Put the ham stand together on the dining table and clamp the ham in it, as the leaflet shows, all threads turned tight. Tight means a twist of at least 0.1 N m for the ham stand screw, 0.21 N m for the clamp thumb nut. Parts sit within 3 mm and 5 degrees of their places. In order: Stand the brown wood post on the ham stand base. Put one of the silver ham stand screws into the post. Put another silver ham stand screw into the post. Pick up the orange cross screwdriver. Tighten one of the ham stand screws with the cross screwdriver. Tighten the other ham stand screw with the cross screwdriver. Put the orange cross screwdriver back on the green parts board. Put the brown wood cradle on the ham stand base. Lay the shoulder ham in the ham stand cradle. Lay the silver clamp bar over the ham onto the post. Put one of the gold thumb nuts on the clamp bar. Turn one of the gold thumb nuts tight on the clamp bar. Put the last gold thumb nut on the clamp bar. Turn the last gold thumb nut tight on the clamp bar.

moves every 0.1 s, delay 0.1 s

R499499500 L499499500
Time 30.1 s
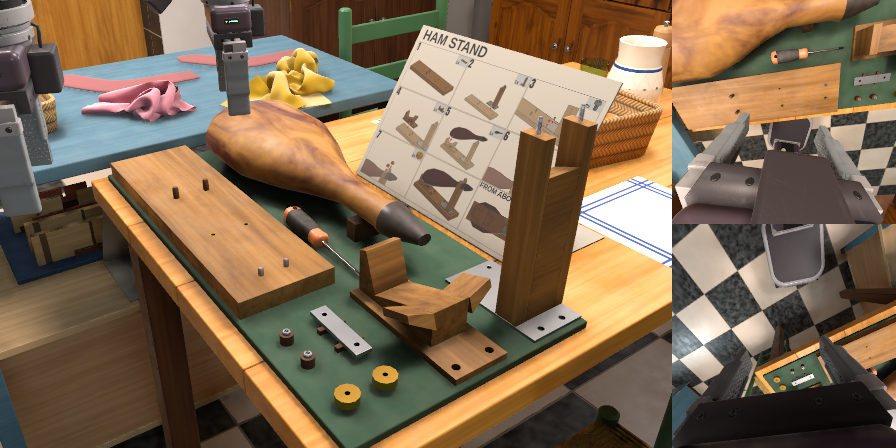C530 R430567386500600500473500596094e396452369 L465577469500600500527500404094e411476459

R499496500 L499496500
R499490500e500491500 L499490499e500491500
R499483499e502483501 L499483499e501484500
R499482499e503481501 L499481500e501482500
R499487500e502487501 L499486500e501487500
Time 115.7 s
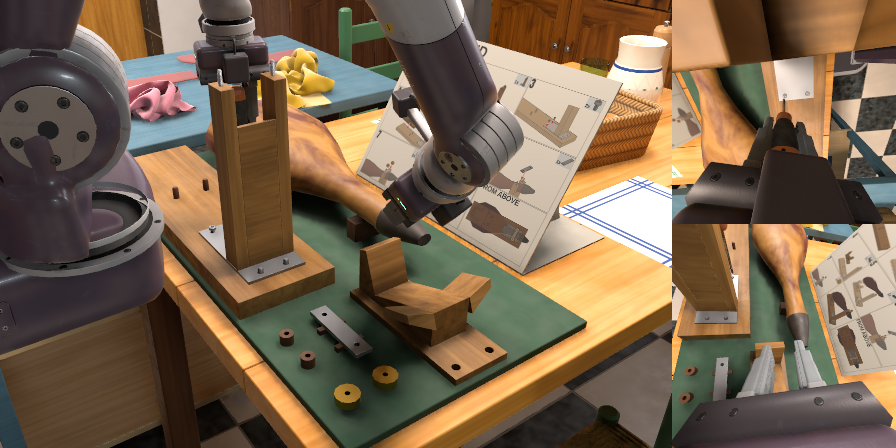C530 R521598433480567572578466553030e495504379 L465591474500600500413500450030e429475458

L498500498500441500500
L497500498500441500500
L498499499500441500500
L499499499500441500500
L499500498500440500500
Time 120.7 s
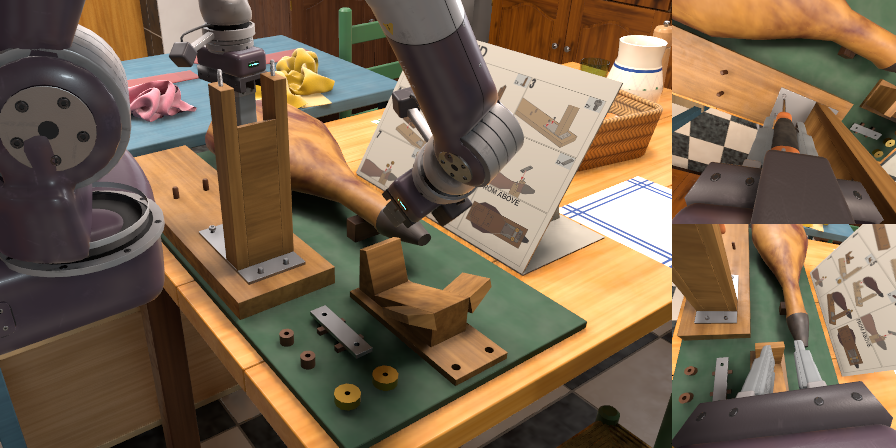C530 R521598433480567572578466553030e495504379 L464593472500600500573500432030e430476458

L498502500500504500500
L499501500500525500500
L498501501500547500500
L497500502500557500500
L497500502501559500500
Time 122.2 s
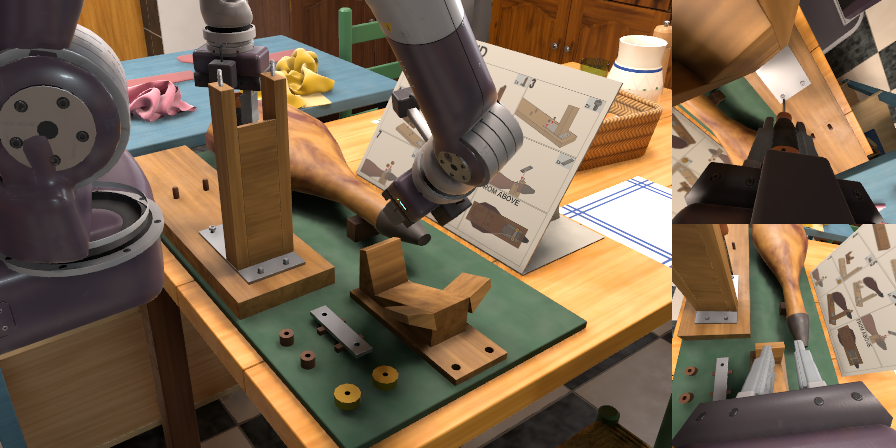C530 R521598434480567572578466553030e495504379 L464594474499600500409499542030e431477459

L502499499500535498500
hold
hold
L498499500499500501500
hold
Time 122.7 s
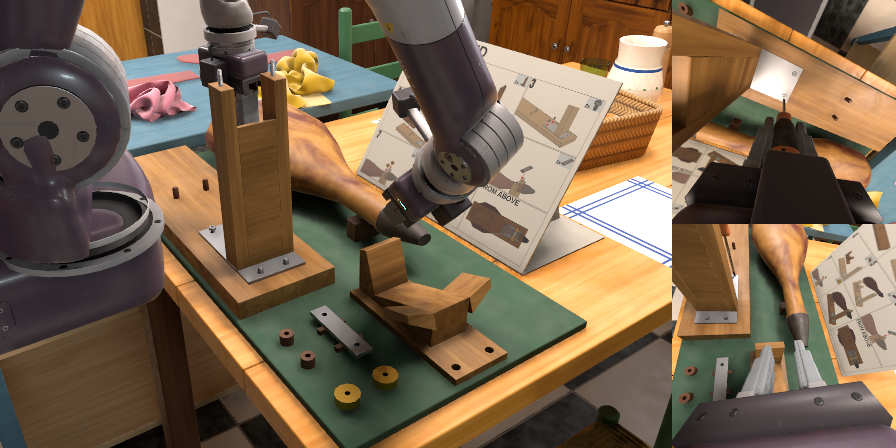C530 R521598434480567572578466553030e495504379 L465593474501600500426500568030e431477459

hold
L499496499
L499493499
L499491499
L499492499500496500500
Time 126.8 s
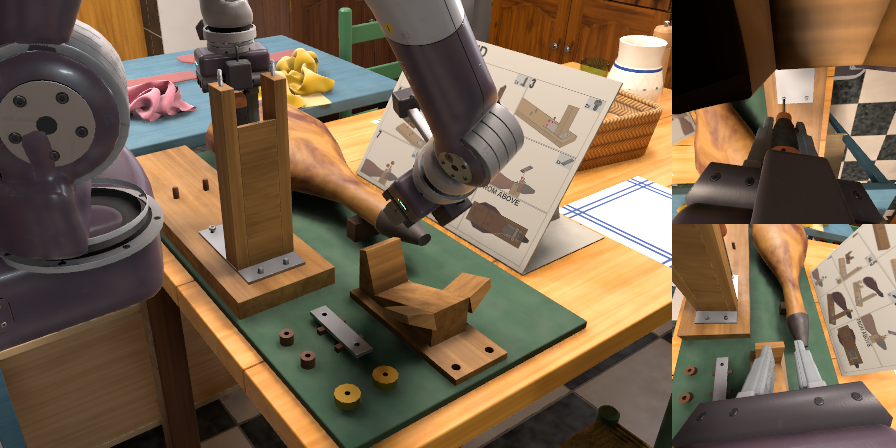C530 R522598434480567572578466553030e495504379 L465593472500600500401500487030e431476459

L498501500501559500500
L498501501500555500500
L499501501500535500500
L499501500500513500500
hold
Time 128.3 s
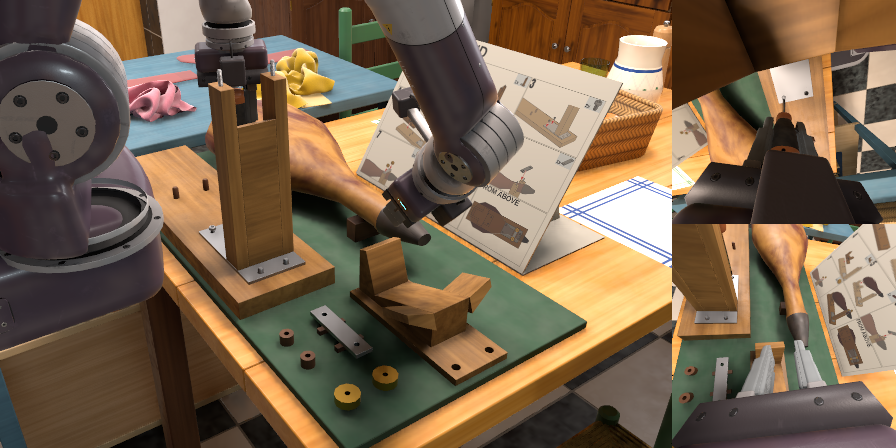C530 R522598434480567572578466553030e495504379 L465592472500600501413500451030e430475458

L500499500500441500500
L500500500500441500500
L500500500500441500500
L499500500500441500500
L499500500500441500500
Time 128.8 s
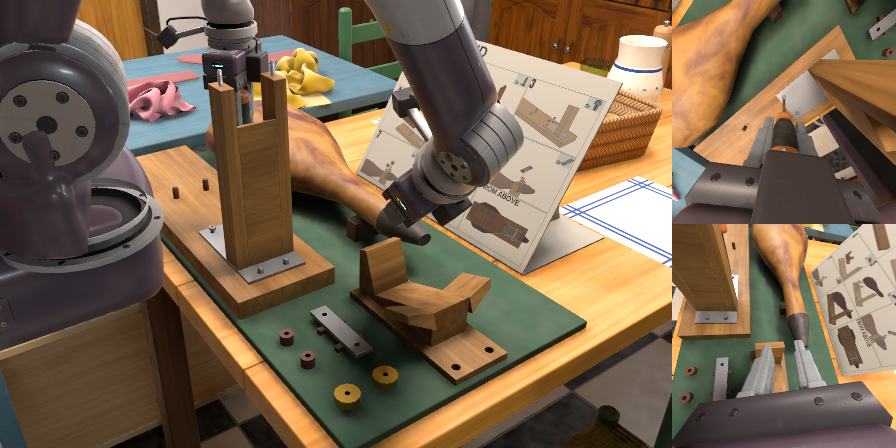C530 R522598434480567572578466553030e495504379 L465592473499600500506500400030e431476458

L499500500500441499500
L499500500500445499500
L499501500500465500500
L499501500
L499501500500498500500
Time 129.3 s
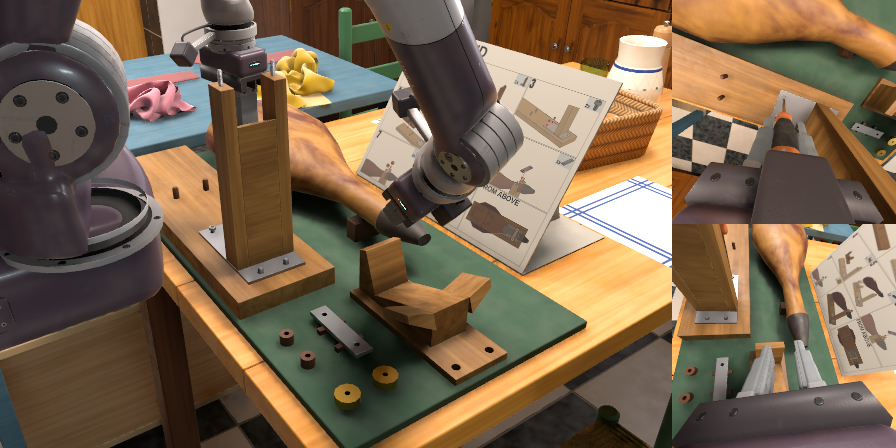C530 R521598433480567572578466553030e495504379 L465593473499600500573500432030e431476458

L499502500500504500500
L499503499500525500500
L499504499500548499500
L498504499500558500500
L498504499500560500500
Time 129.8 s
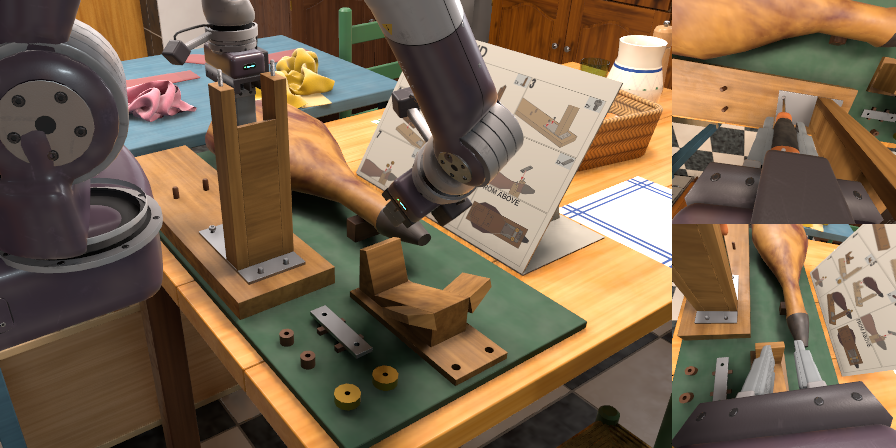C530 R521598433480567572578466553030e495504379 L465593473500600501524501403030e431476458

L497502499499561501500
L497502499500560501500
L497502499500560500500
L497502499500560500500
L498502500500560501500
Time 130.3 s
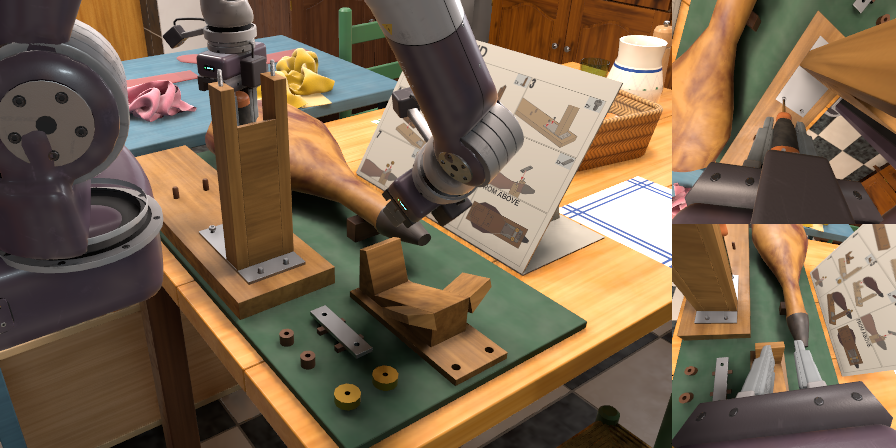C530 R522598433480567572578466553030e495504379 L465593472501600500430500429030e431476458

L498501500501560501500
L497501500501560500500
L497501500501560499500
L498501501500560500500
L499501501500556500500
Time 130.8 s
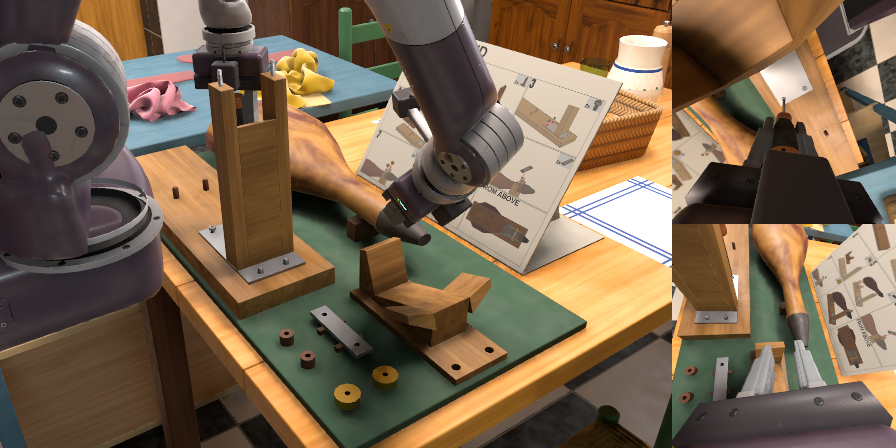C530 R521598433480567572578466553030e495504379 L464593472500600500405500532030e431476458

L499501500500535500500
L499501500
L499501500501502499500
hold
hold
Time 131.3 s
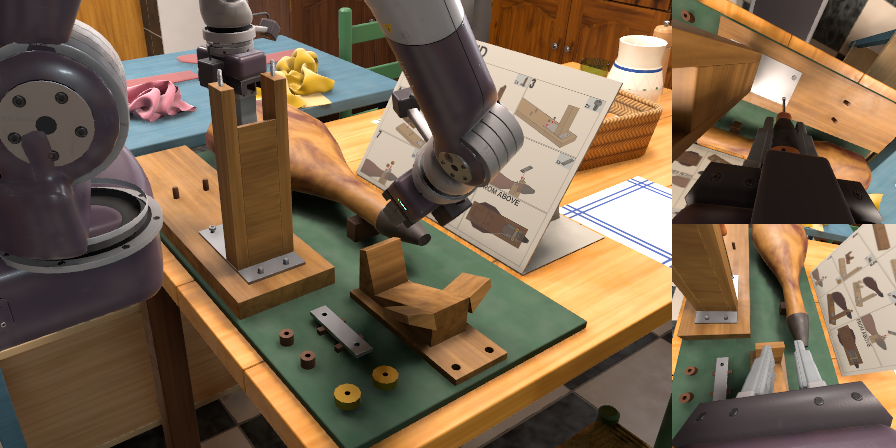C530 R521598433480567572578466553030e495504379 L464593472500600500427500568030e431476458

L500497500
L500494500500496500500
L500495500500475500500
L499497500500453500500
L499499500500443500500
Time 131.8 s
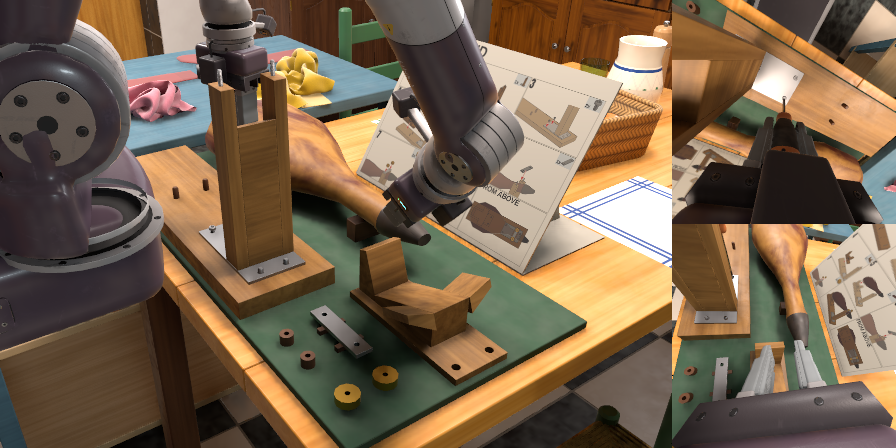C530 R522598434480567572578466553030e495504379 L465592473500600500412500547030e430475458

L500499500500440500500
L500499499500440500500
L500499499501441500500
L499499500500441500500
L499499500500441500500
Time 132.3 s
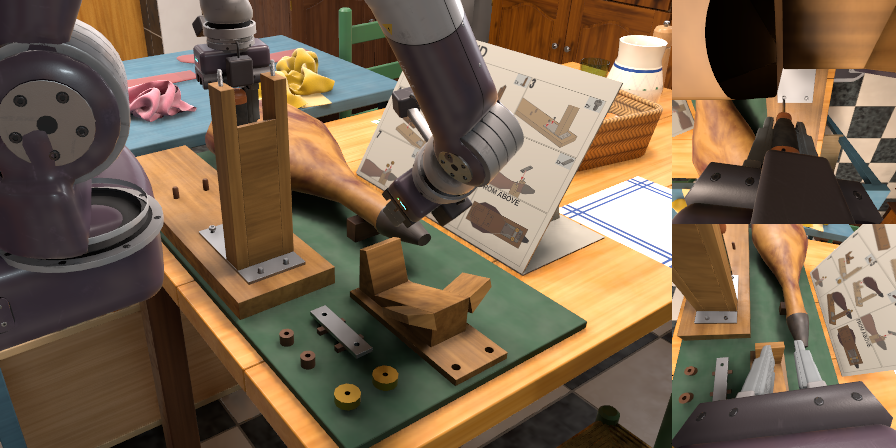C530 R522598433480567572578466553030e495504379 L465592472500600500426500432030e430475458

L499499500500441500500
L500500500500441500500
L499500500500441500500
L499500500500441500500
L499500500500441500500
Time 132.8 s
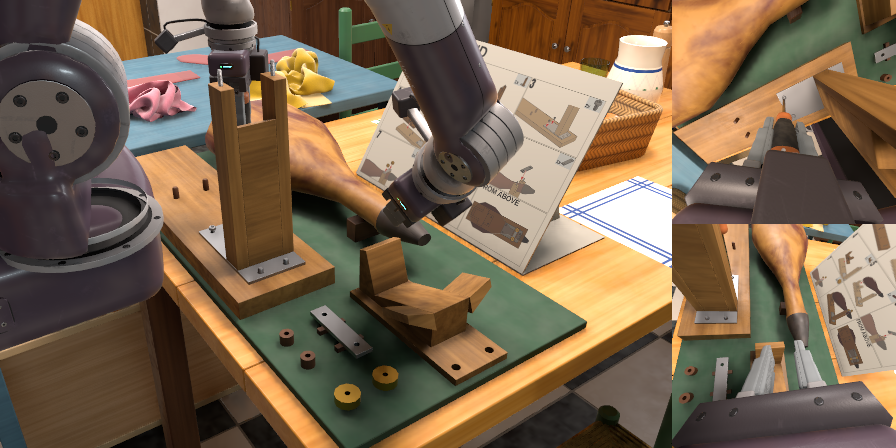C530 R522598434480567572578466553030e495504379 L465592473499600500528500404030e430476458

L499500500500445500500
L499501500500465499500
L499501500
L499501500500498500500
L499502500
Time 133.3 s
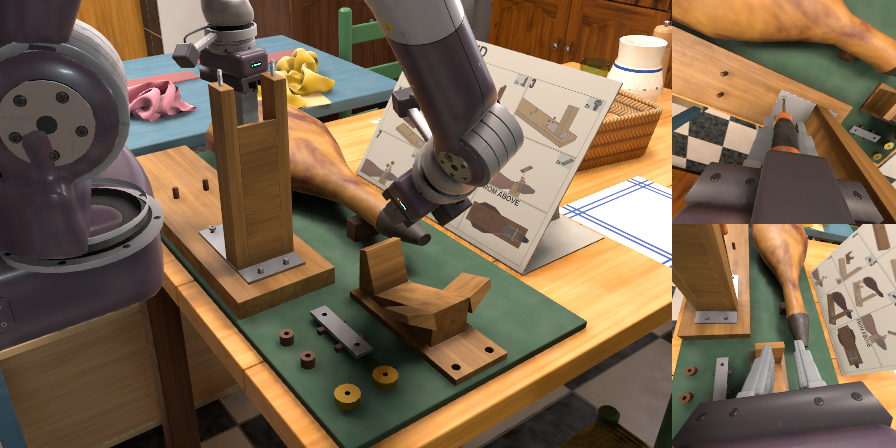C530 R521598433480567572578466553030e495504379 L465593473500600500573500432030e431476458

hold
hold
L499503500500514500500
L499504499500527500500
L498504499500532500500
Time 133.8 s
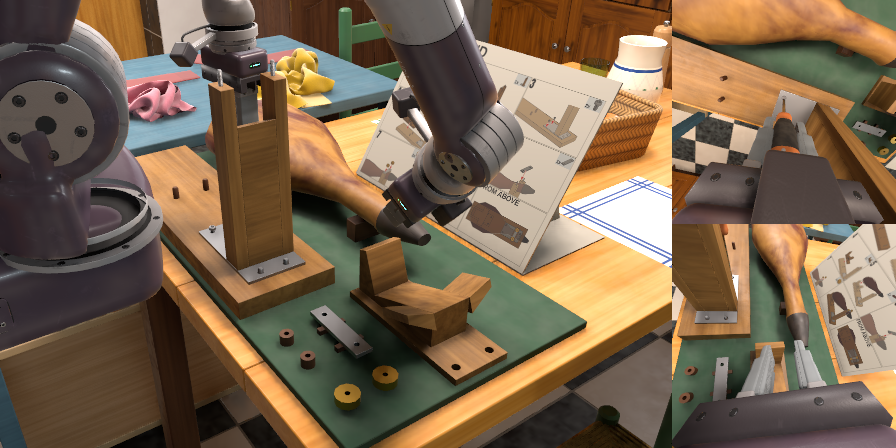C530 R522598434480567572578466553030e495504379 L466593473500600501554500416030e431476458

L498502499499533500500
L497502499499533500500
L498502499500532501500
L498501499500532501500
L498501499500533501500
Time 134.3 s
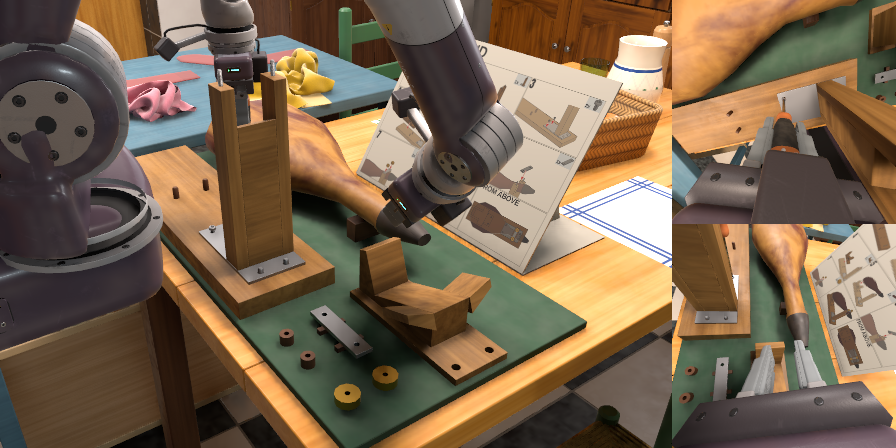C530 R522598433480567572578466553030e495504379 L465593473500600500497500400030e431476459

L497501499500533501500
L497501499500532501500
L497501500500532501500
L498501500500533501500
L498501500500533501500
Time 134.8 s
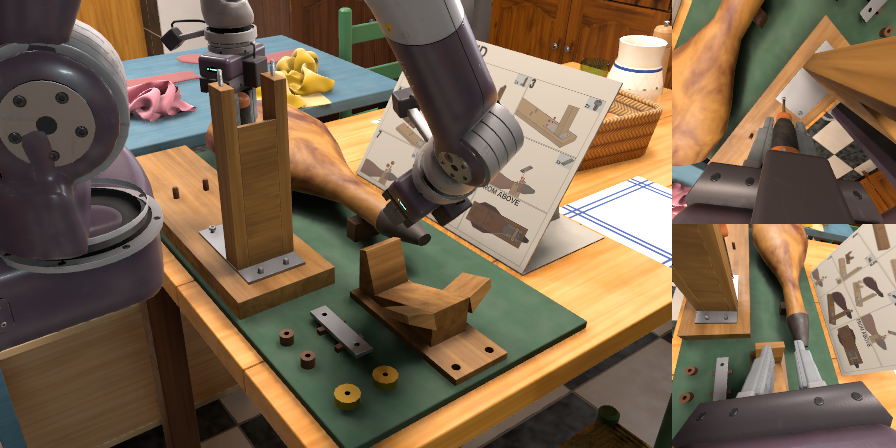C530 R521598433480567572578466553030e495504379 L465593472500600500440500420030e431476459

L497501500501533500500
L497501500501532500500
L498501500501532500500
L498501500501533501500
L498501501501533500500
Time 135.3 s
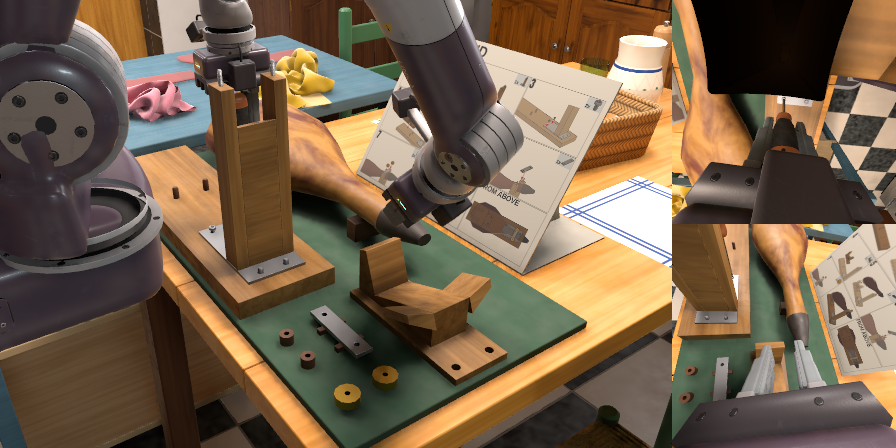C530 R522598433480567572578466553030e495504379 L465593472500600500407500462030e431476458

L498501501500532500500
L499501501501532500500
L499501500501533500500
L499501500501533500500
L499501501501533499500
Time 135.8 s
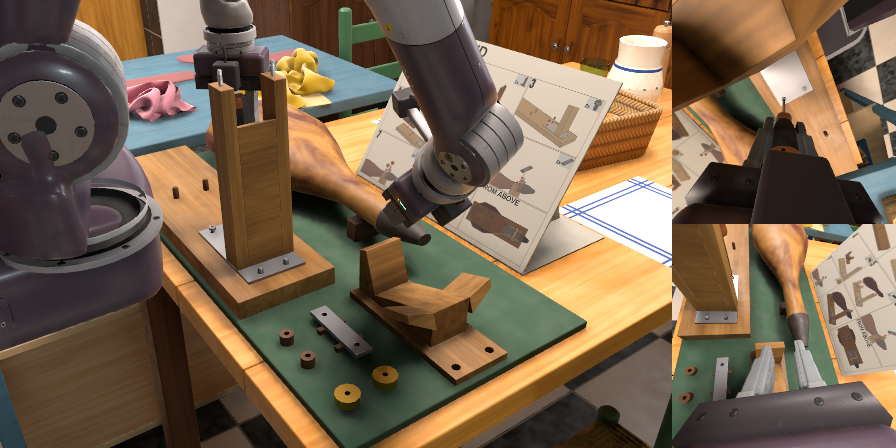C530 R522598433480567572578466553030e495504379 L465593472500600500404500527030e431476458

L499501501500533499500
L499501501500533499500
L499501500501530499500
L499501500501519499500
hold
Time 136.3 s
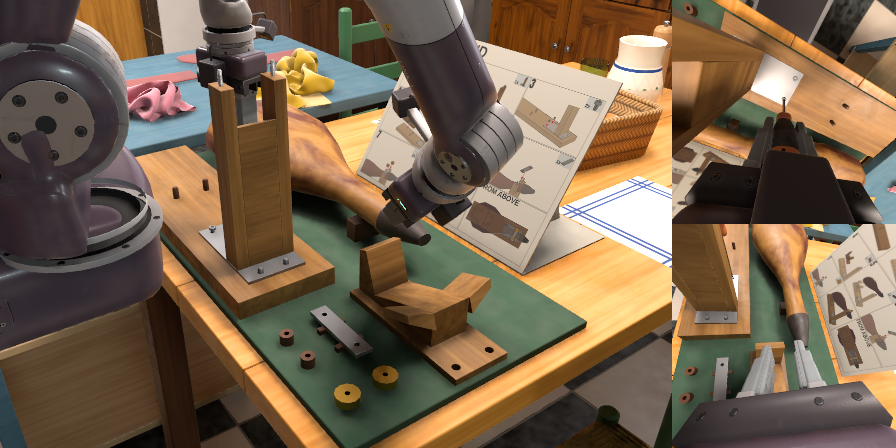C530 R521598433480567572578466553030e495504379 L464593472500600500426500567030e431476458

hold
L500501500
hold
L500497500
L500494500500496499500
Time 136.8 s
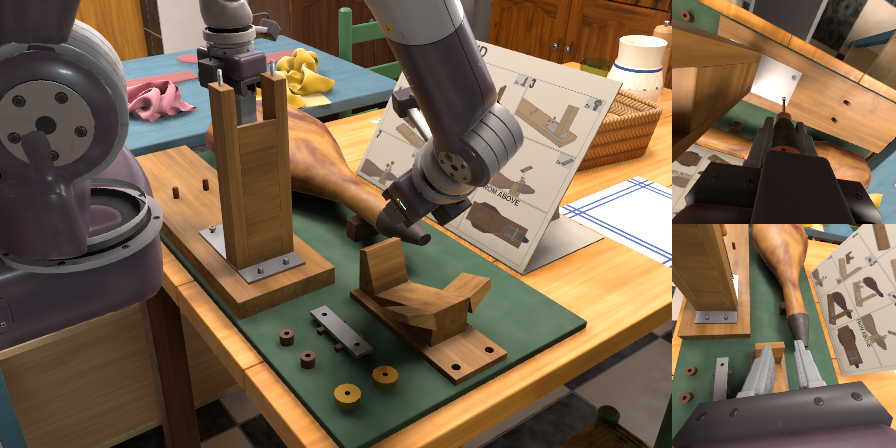C530 R522598433480567572578466553030e495504379 L465593473500600500426500568030e431476458

L500494500500475499500
L499497499500453500500
L499499499500443500500
L500500500500441500500
L499500500500441501500
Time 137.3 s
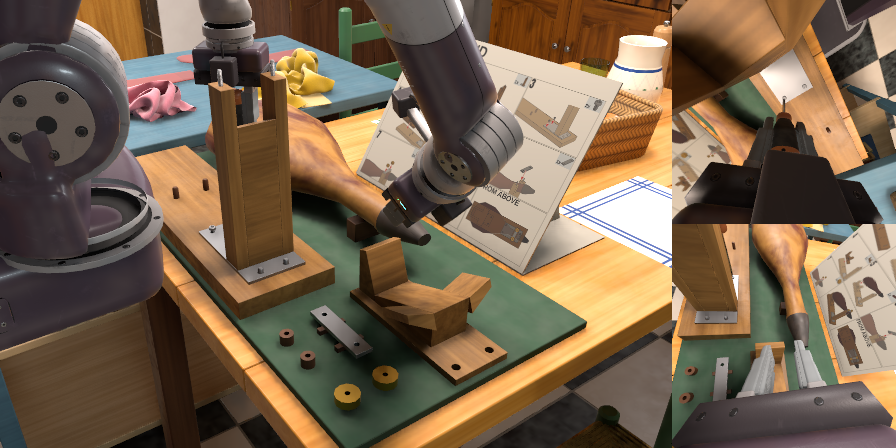C530 R521598433480567572578466553030e495504379 L465592473501600500400501493030e430476458

L499499500500441501500
L500499500501441500500
L500499500500441500500
L499499500500441500500
L499499500500441500500
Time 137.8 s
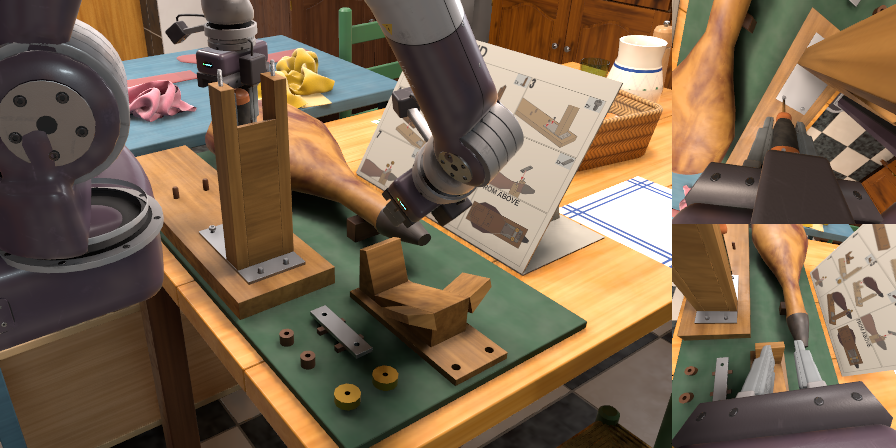C530 R521598433480567572578466553030e495504379 L465592473499600500463500407030e430476458

L499500500500441500500
L499500500500441500500
L499500500500440500500
L499500500500445500500
L499501500500466499500
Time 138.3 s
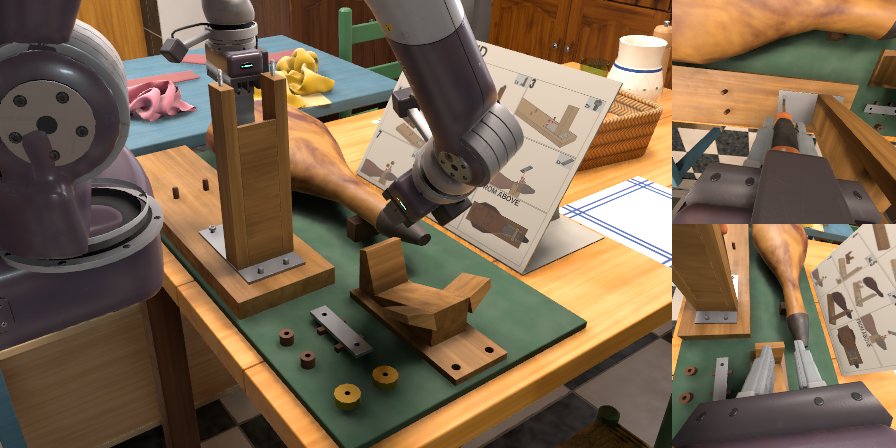C530 R522598433480567572578466553030e495504379 L465593473499600500565500424030e431476458

L499501500500488499500
L499502500
hold
L499503500
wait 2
L499504499500514500500
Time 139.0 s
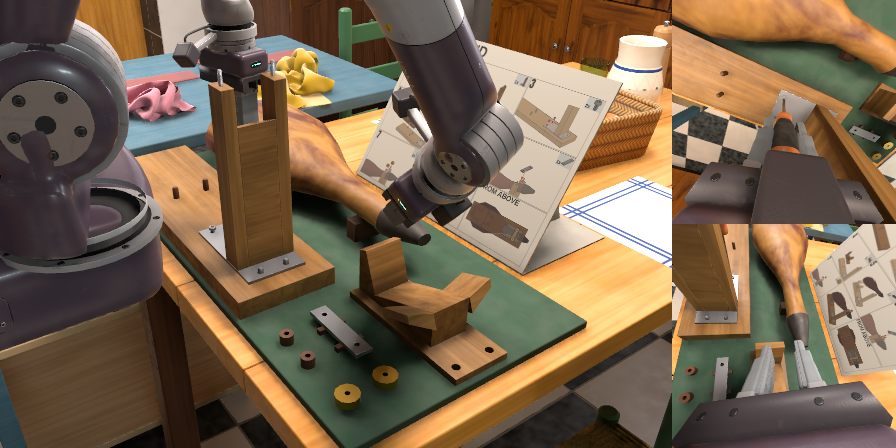C530 R521598433480567572578466553030e495504379 L465593473500600499573500432030e431476459

L499504499500527500500
L499504499500532500500
L499504500500533500500
L499504500500533499500
L499504500500533499500
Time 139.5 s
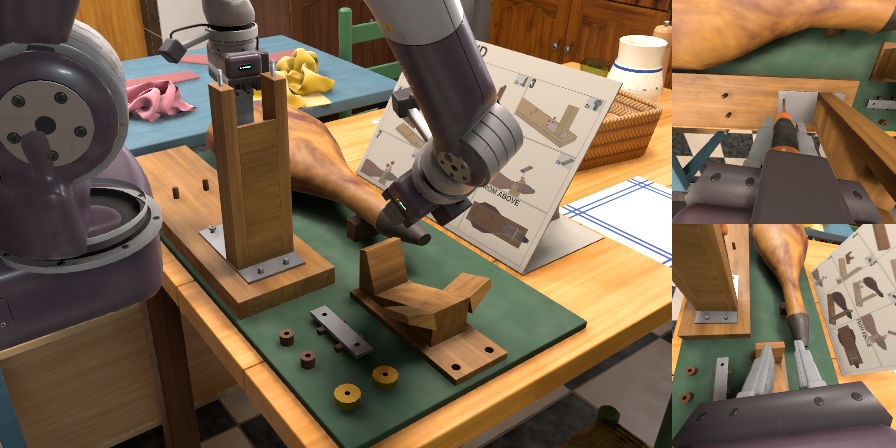C530 R521598433480567572578466553030e495504379 L465593473499600500526500404030e431476458

L499504499500533500500
L499504499500533500500
L499504500500533499500
L499504500499533499500
L499504500500532499500
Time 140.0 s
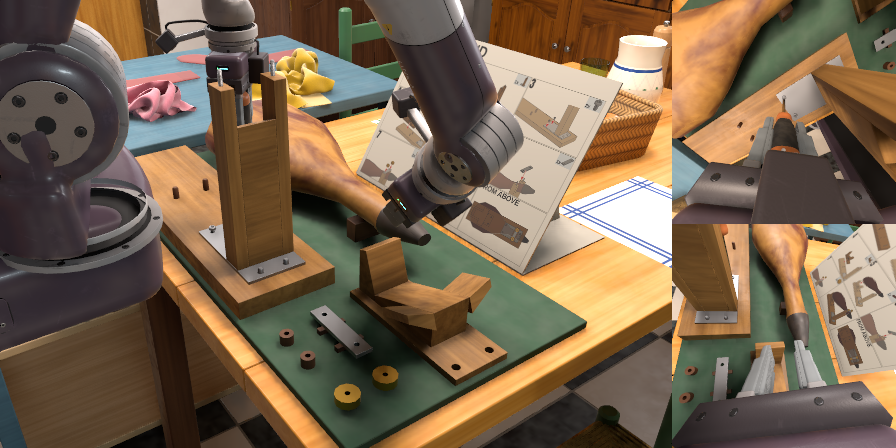C530 R521598433480567572578466553030e495504379 L465593473499600500467500406030e431476458

L499504499500533499500
L499504499500533500500
L499504500500533500500
L499504500499533499500
L499504500499533499500
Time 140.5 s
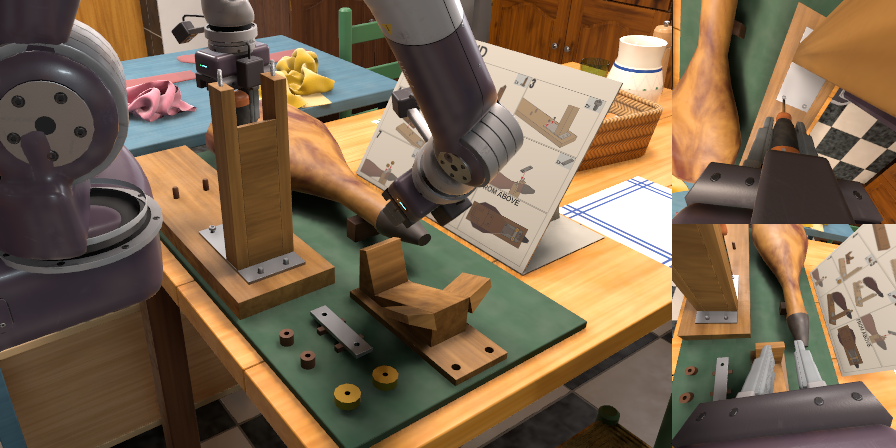C530 R521598433480567572578466553030e495504379 L465593473499600500423500436030e431476458

L499504499500533499500
L499504499500533499500
L499504499500533500500
L499504500499533500500
L499504500499533499500
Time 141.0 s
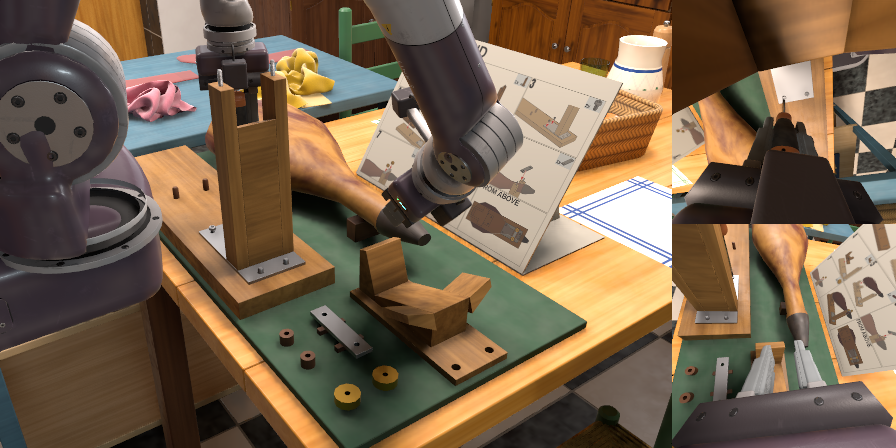C530 R521598433480567572578466553030e495504379 L465593473499600500400499498030e431476458

L499504500500533499500
L499504499500533499500
L499504500500533500500
L499504500499533500500
L499504500499530499500
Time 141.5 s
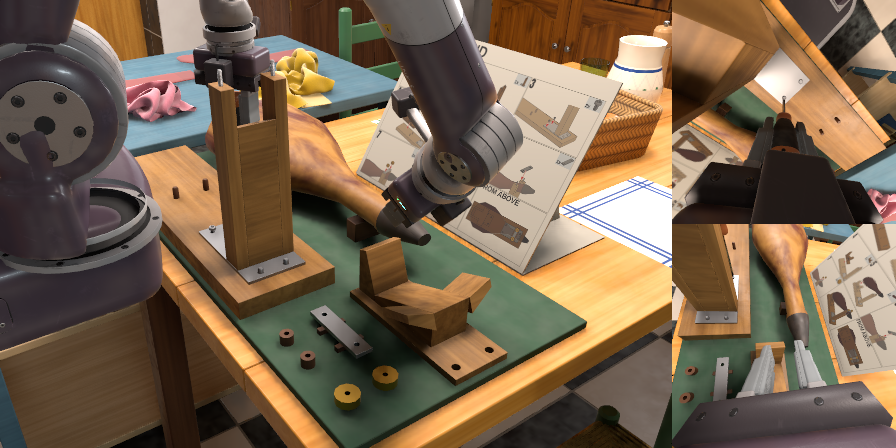C530 R521598433480567572578466553030e495504379 L465593473500600501413499550030e431476458

L499504499500519499500
L499504499500508499500
hold
hold
L499500499
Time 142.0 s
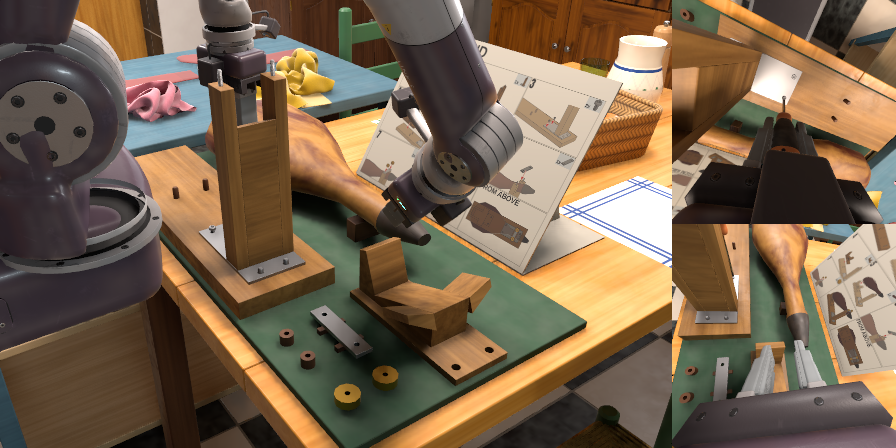C530 R521598433480567572578466553030e495504379 L465593473500600501427500568030e431476458

L499497499499496500500
L499497499499475500500
L499498499500453500500
L499499499501443500500
L500499500500441500500
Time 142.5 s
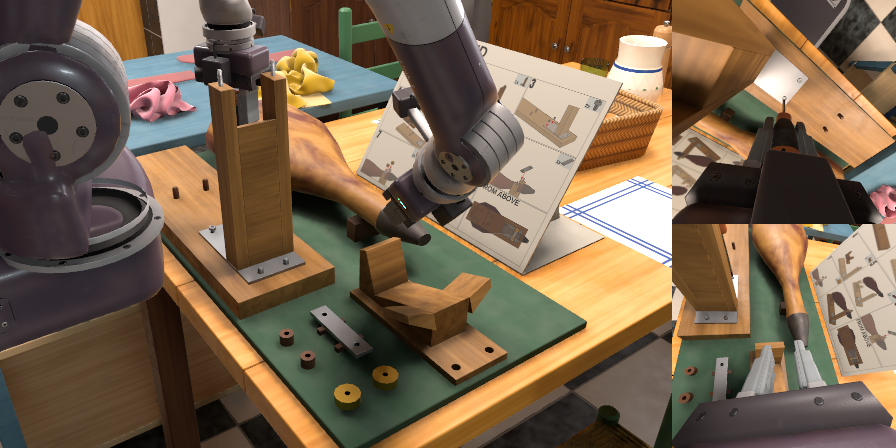C530 R521598433480567572578466553030e495504379 L465592472500600500404500527030e430476458

L500499500500441500500
L499499500500441500500
L499499500500441500500
L499499500500441500500
L500499500500441500500
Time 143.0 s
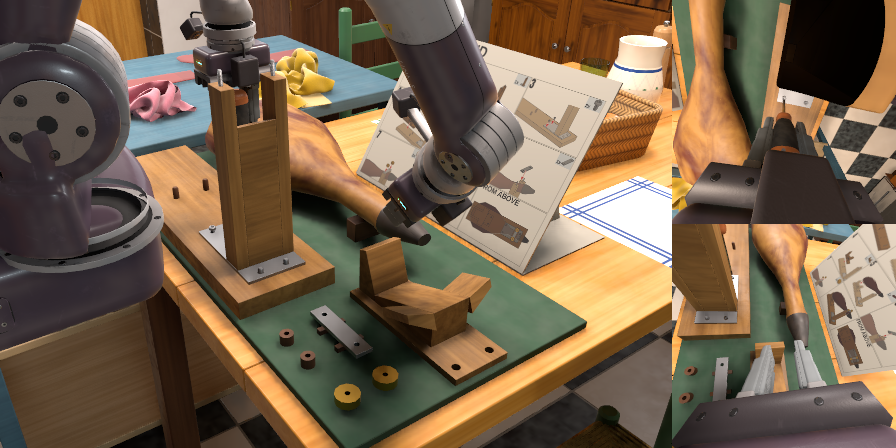C530 R522598434480567572578466553030e495504379 L465592473500600500434500425030e430476458

L500499500500441500500
L499499500500441500500
L499500500500440500500
L499500500500441500500
L499499500500445500500
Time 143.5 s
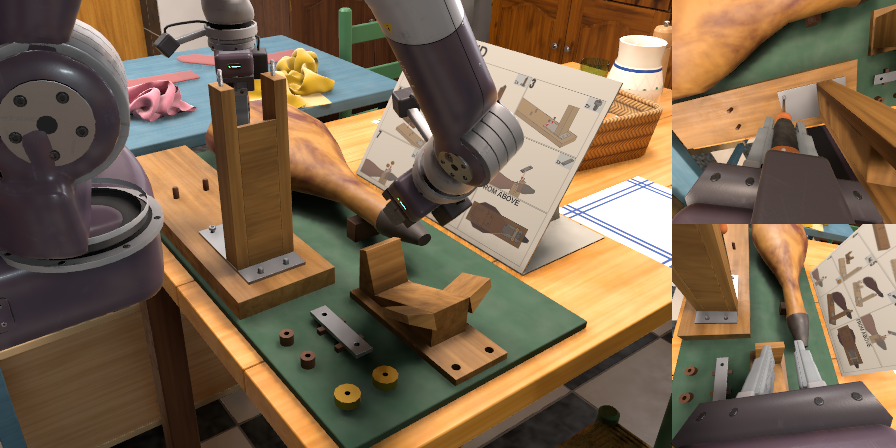C530 R521598433480567572578466553030e495504379 L465592473499600500539500408030e430476458

L499499500500466499500
L499499500500488499500
hold
hold
L499500500500500500500
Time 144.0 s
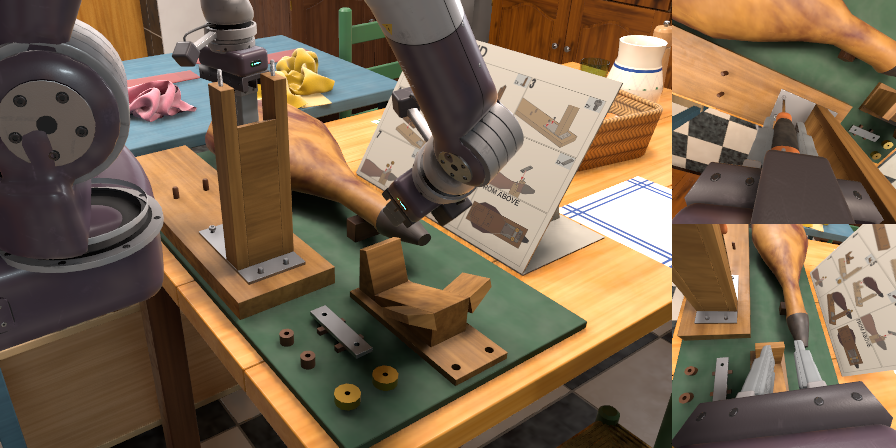C530 R521598433480567572578466553030e495504379 L465592473500600500573500432030e430476458

L499501501
L499502501
hold
L499502499
L499503499500502500500
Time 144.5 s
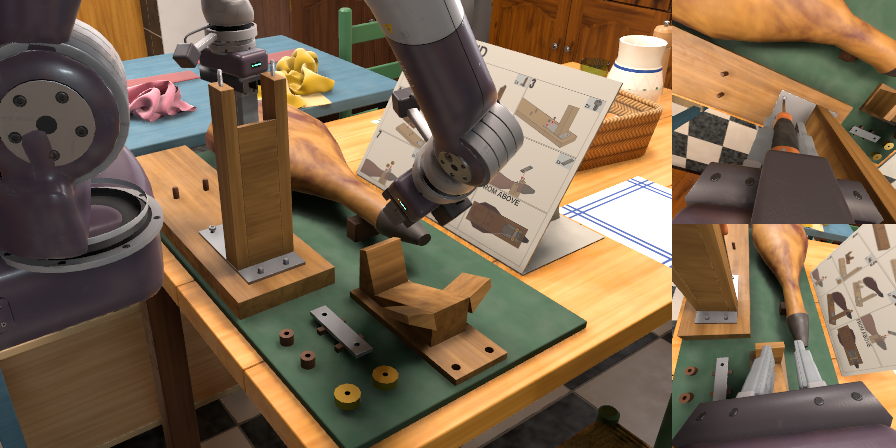C530 R521598433480567572578466553030e495504379 L465593473500600500573500432030e431476458

L499504500500513500500
L499504500500525500500
L499504500500531500500
L499504499500532500500
L499504499500533500500
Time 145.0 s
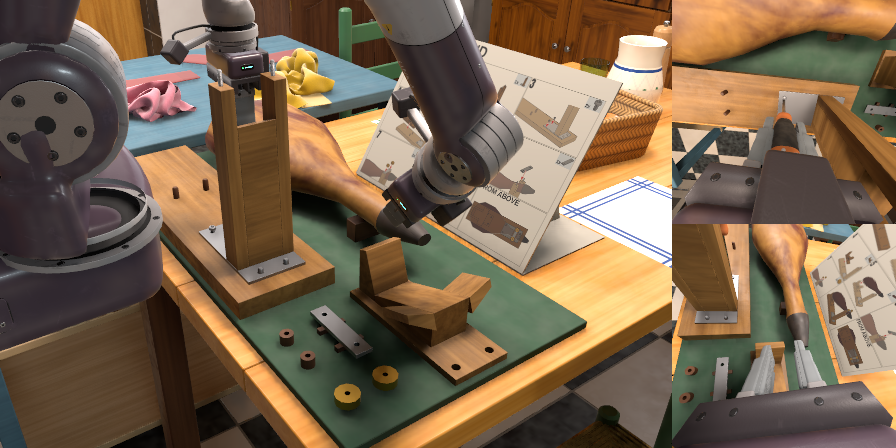C530 R521598433480567572578466553030e495504379 L465593473499600500538501408030e431476458

L499504500499533499500
L499504500499533499500
L499504499500532500500
L499504499500532500500
L499504499500532499500
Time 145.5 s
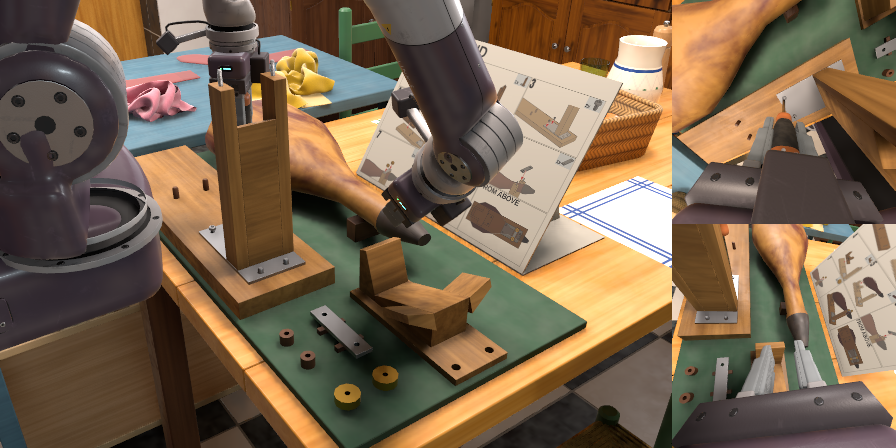C530 R521598433480567572578466553030e495504379 L465593473499600500473500404030e431477458

L498504499500532499500
L499504499500533499500
L499504500500533500500
L499504500499533500500
L499504500499532500500
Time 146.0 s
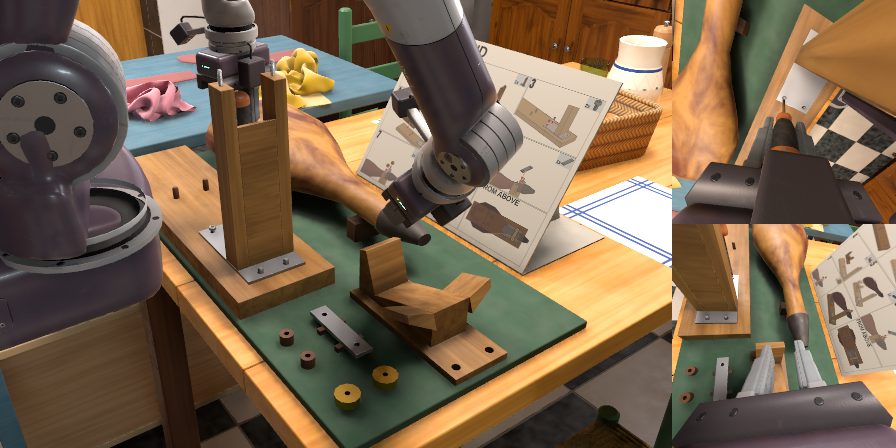C530 R521598433480567572578466553030e495504379 L465593473499600500423500436030e431476458

L498504499500532499500
L498504499500533499500
L499504499500533500500
L499504500500532500500
L498504500499532499500
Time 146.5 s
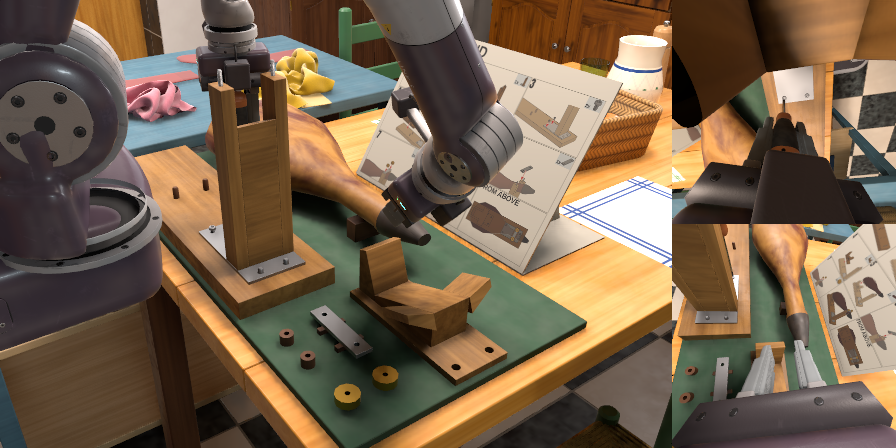C530 R521598433480567572578466553030e495504379 L465593472499600501401500485030e431476458

L498504500499532499500
L499504499500533500500
L499504499500533500500
L499504500500533500500
L498504500499532499500
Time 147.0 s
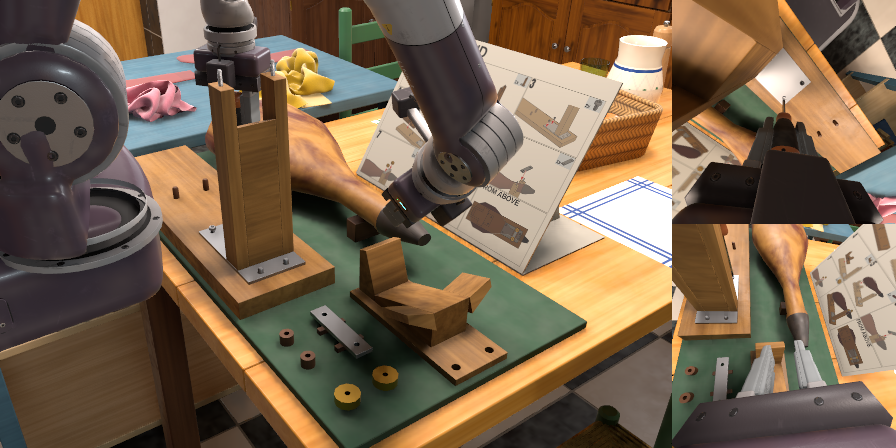C530 R521598433480567572578466553030e495504379 L465593472500600501413499550030e431476458

L498504500499530499500
L499504500500519500500
L499504499500507500500
hold
L499504500
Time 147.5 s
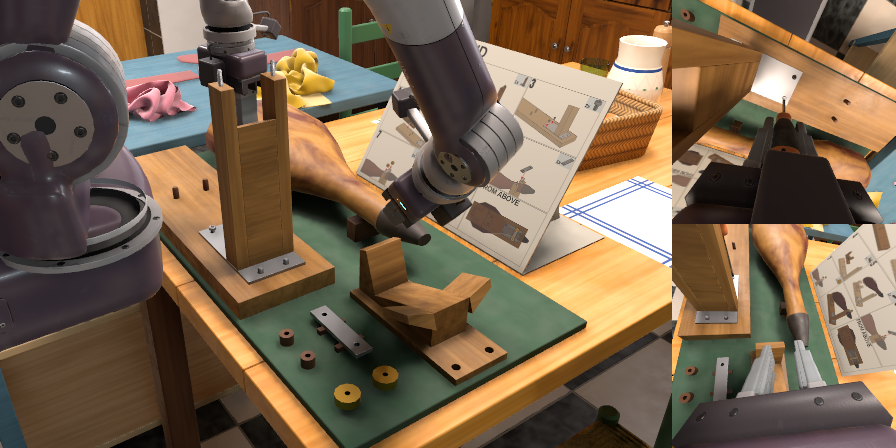C530 R521598433480567572578466553030e495504379 L465593472500600501427499568030e431476458

L499503500
L499500500
L499497499500496500500
L499497499500475500500
L499497499500453500500
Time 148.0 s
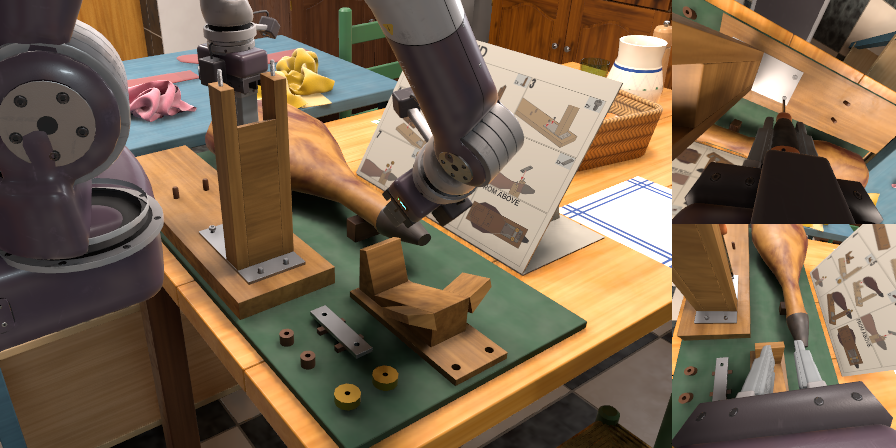C530 R522598434480567572578466553030e495504379 L465592472500600500417500555030e430476458

L499499499500443500500
L500499500500441500500
L500499500501441500500
L500499500501441500500
L499500500500441500500
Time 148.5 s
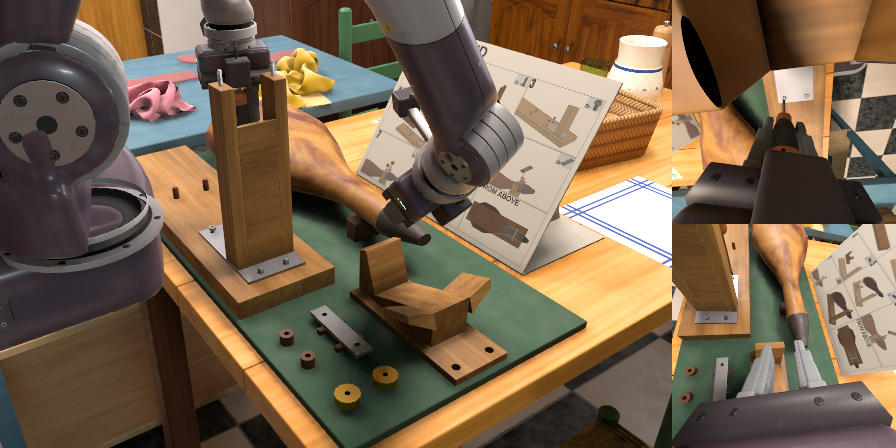C530 R522598434480567572578466553030e495504379 L465592472500600501419500441030e430476458

L499500500500441500500
L500499500500441500500
L500499500500441500500
L499499501500441500500
L498499501500441500500
